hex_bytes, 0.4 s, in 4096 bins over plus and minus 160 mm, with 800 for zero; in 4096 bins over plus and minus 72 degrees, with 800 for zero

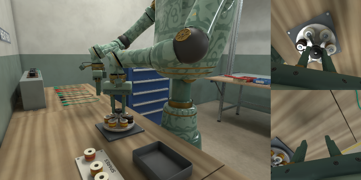R -198 208 830, -1 100 -1, -16 0 99, 50. L -69 235 622, 0 100 0, -100 0 9, 31. Base. Camera 320, 0 23 97, 100 -1 0

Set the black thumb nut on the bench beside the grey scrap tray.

8008008008008008008BA8028027F08017FE274FFF800800800
